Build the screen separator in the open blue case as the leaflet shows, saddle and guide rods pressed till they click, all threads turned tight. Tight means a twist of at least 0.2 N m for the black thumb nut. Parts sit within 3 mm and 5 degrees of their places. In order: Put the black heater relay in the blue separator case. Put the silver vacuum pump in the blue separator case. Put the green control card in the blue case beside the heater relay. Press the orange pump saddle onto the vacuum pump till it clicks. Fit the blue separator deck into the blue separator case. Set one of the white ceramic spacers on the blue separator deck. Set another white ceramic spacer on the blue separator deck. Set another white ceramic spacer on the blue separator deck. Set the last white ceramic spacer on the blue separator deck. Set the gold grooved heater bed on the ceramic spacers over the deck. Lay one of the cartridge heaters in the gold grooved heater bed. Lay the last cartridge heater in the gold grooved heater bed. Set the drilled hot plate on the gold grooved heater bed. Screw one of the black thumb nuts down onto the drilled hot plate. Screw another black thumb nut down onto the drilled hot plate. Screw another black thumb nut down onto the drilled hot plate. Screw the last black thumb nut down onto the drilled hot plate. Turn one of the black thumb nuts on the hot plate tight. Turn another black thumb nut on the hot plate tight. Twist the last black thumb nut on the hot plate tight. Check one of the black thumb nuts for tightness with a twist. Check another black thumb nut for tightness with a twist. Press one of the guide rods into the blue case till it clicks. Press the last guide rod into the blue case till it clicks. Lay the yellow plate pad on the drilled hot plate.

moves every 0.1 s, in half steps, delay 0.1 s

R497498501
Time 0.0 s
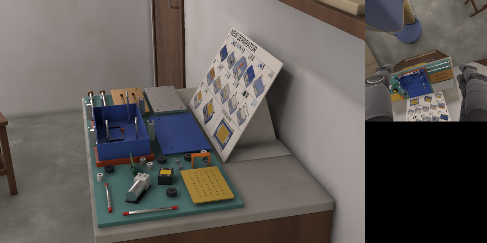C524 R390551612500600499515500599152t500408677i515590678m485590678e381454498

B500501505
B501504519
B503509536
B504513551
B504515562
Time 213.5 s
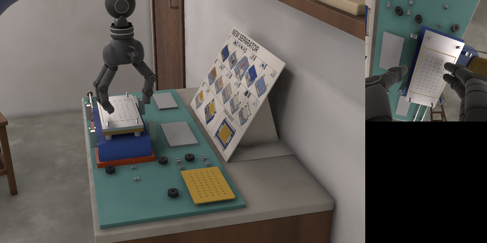C524 R464624569500600499413500451085t500444677i515551678m485552678e447510466

R540492476500456500500t500507500i500488500m500488500e493496483
R542492476500456500500t500511500i500488500m500488500e493494485
R540494476500458500500t500512500i500488500m500488500
R540494476501458498500t500512500i500488500m500487500
R540498476501456498500t500512500i500489500m500487500
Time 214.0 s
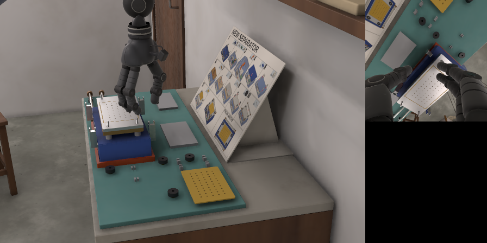C524 R476623563500600499438499421056t500456677i515533678m485535678e444508462

R542498476500456500500t500512500i500495500m500494500
R542502476500458500500t500512500i500496500m500495500
R542504476501458498500t500505499i500495499m500495499
R540510476501458498500t500513495i500487496m500486496e499500497
R540514476501456498500t500504499i500497499m500497499
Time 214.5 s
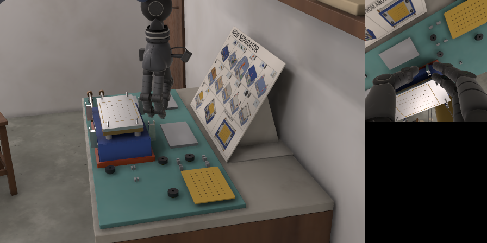C524 R488624556500600500474500404030t500471676i515524678m485524678e443507459

R539522478501458498500t500512497i500494498m500493498
R539530478500460500500t500497503i500506502m500507502
R534538480500462500500t500497502
R532542481499466497500i500506502
R527546482499468497500e527542490
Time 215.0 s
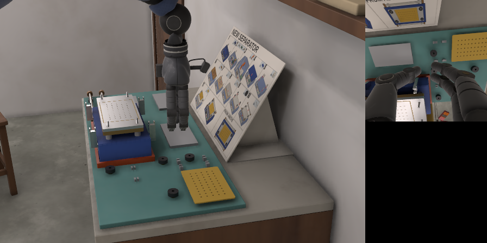C524 R498632550499600500510500401024t500476676i515522678m485523678e445509459

R526546486501470498500e531552485
R524548485501474498500e527548488
R522546486501478498500e526546492
R511538493500486500500e525546490
R503528497500494500500e522542491
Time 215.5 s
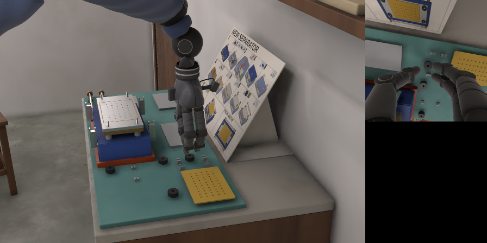C524 R505645546500600500534500406027t500475676i515524678m485524678e451519457

R500516500e513526494
Re507514498
R497496503
hold
hold
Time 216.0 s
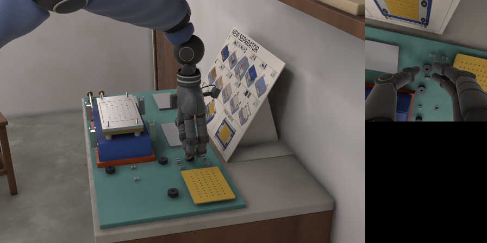C524 R505648545500600500535500406027t500475676i515524678m485524678e453525456

R497498501
R496504501
R494512500
R494518500
R497518501
R497512501
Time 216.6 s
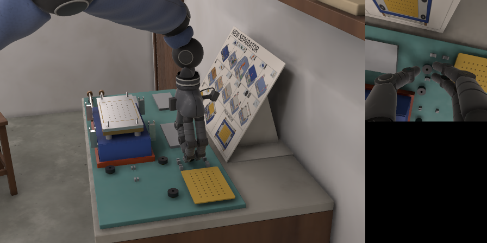C524 R505651545500600500535500406027t500475676i515524678m485524678e454526455

R497504501
Rt500504500i500496500m500496500
Rt500505500i500495500m500495500
hold
R497502503t500505500i500495500m500494500
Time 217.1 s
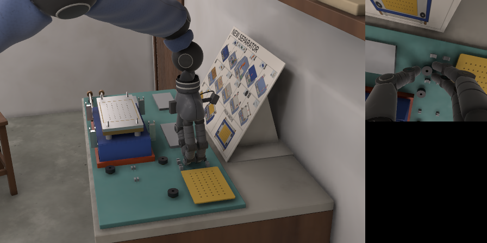C524 R505652545500600500535500406023t500477677i515522678m485523678e454527455

Rt500505500i500495500
Rt500505500i500495500m500494500
Rt500499500i500500499m500493499
Ri500500499m500492499
hold
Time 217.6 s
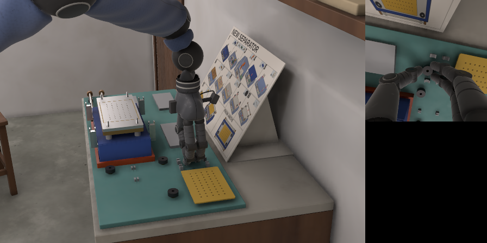C524 R505652545500600499535499406017t500481677i515519679m485522679e454527456

hold
Rm500492499
hold
Rm500491499
hold
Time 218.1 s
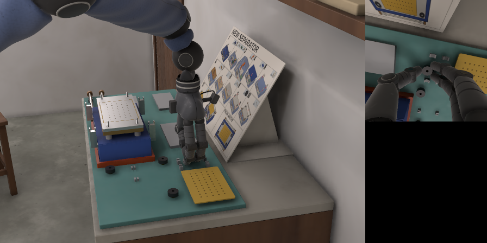C524 R505652545500600499535499406019t500479677i515519678m485521680e454526456

hold
R496504505503500499500m500490498
hold
hold
Rm500491498
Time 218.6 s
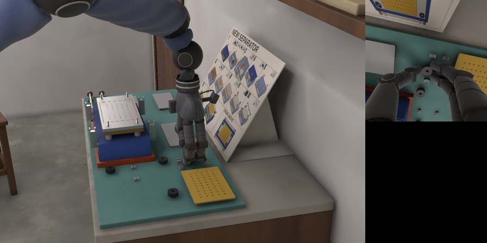C524 R505652545501600499535499406017t500479677i515519678m485518680e454526456

hold
hold
hold
Rm500491498
hold
Rt500502499i500499500m500495498
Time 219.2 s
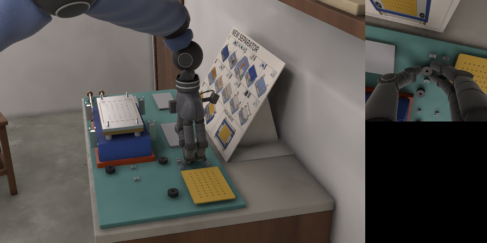C524 R505652545501600499535499406017t500479677i515519678m485518680e454526456

Rt500506498i500496499m500492497
Rt500509497i500494498m500489496
Rt500510497i500493498m500488496
hold
Rm500488496
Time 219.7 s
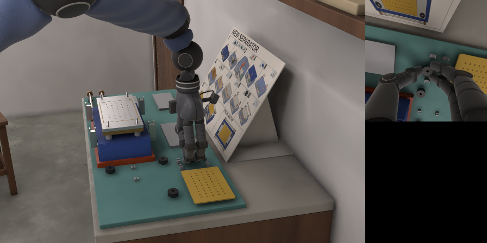C524 R505652545501600499535499406013t500482676i515518678m485517679e454527456

Ri500493497
hold
hold
R496486505
R494470506500498500500
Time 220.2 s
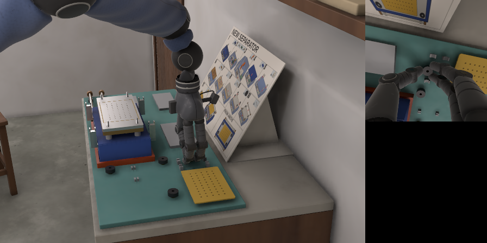C524 R505652545501600499535499406013t500482676i515518677m485517679e454527456

R480454514500490500500
R466448526500482500500
R448440539500474500500
R439432549500466500500
R433426553500462500500e473446529
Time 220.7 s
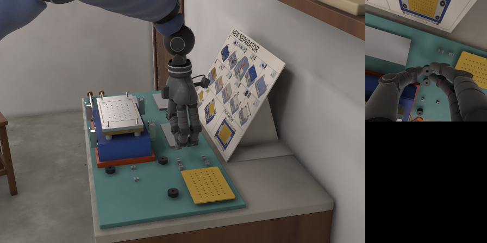C524 R499642550501600500546499411012t500481677i515517677m485516679e451520457

R430426554499460502500
R427430557499458502500
R427436559499458502500
R423444562499456502500
R420456566501454503500
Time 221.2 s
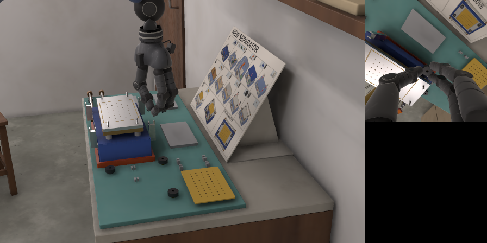C524 R481624564501600499575499434012t500481677i515517677m485515679e443505465

R418472567501454503500
R418484565499454502500e486476548
R416496566499454502500e488480553
R418506565502454501500e494488553
R422514562502456501500
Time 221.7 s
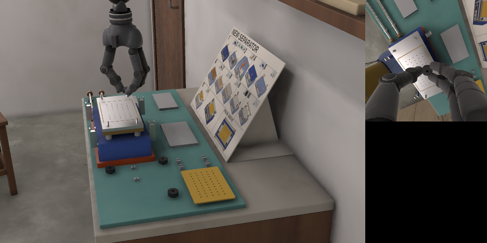C524 R460618581501600499596499471012t500481677i515517677m485515679e438497478

R427514557502460501500
R437514548501466503500
R451510538501474503500
R469510523500482500500
R483508513500490500500
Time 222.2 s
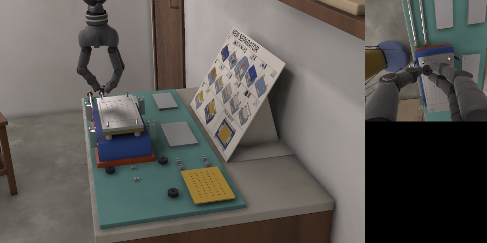C524 R443622595500600499600500504012t500481677i515517677m485515679e437495491

R491504507
hold
hold
hold
R497500501
R500504500
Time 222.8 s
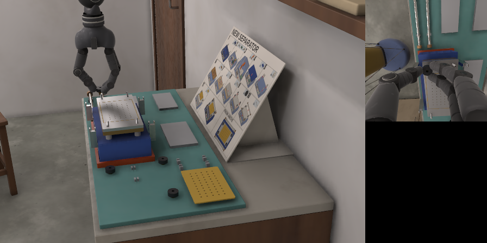C524 R441623596500600499600500508012t500481677i515517677m485515679e437496493

R502506501t500509496i500494498m500491497
R499504502
R497504501
R497506501
R497508501
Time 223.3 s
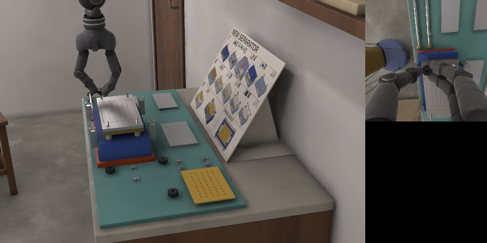C524 R441624596500600499600500508012t500482676i515517677m485516679e438497493

R497510501
R497510501
R497510501
R497506501
hold
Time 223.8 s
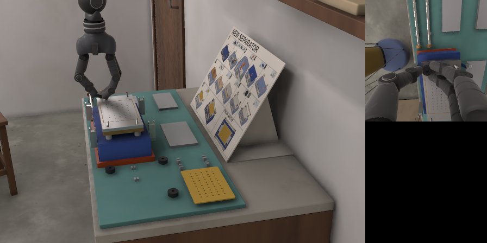C524 R441627596500600499600500508013t500481676i515517677m485515679e440498494

hold
R499500504500540500500
R498502506500580500500e518522498
R498502506500598500500
R498500506500602500500
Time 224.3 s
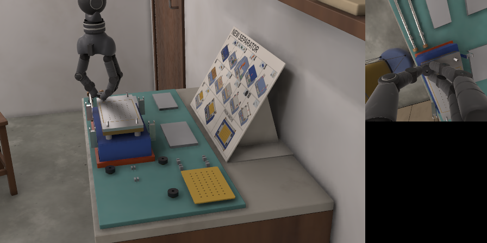C524 R441627596500600500596500473012t500481676i515517677m485515678e441500494

R498502506500604500500
R501502504500604500500e522528499
R501500504498604499500
R501500504498604499500
R501502504501604498500
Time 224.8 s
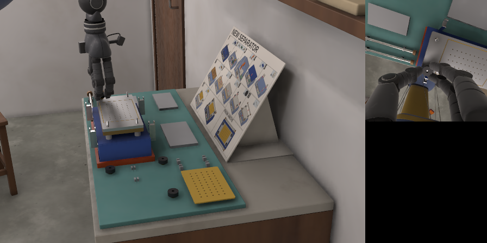C524 R441627597500600499535499406012t500481676i515517677m485515679e446506493

R501500503501604498500e519530494
R502500501500606500500
R502500501500604500500
R502502501498602499500e518526498
R502500501498600499500
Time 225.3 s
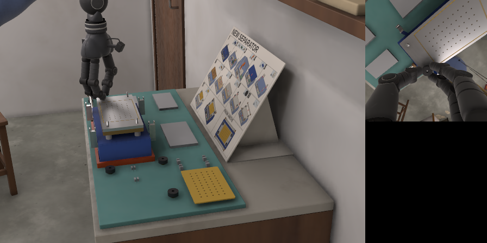C524 R442627597500600500446500416012t500481676i515517677m485516679e451514492

R500500500498600499500
R501502498499600497500e515526494
R501500498499600497500
R499500497498600499500e513522494
R499502497500600500500e511520498
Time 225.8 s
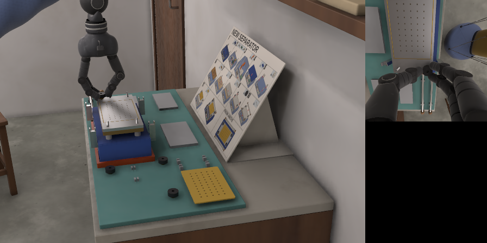C524 R442627596500600499400500490012t500481676i515517677m485516679e454520491

R499500497500596500500e494490498
R499500497498594499500e492486497
R496500499498594499500
R496502499498596499500e512520496
R496502499500598500500
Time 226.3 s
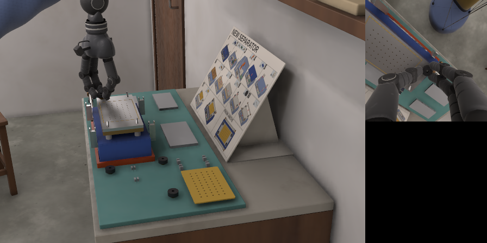C524 R442628596500600499428500570012t500482676i515517677m485516679e455520490

R496500499498596499500e499496497
R496500499498594499500e489482501
R494500500498594499500
R496500501500598500500e509518499
R496502501500598500500t500506498i500496499m500494498
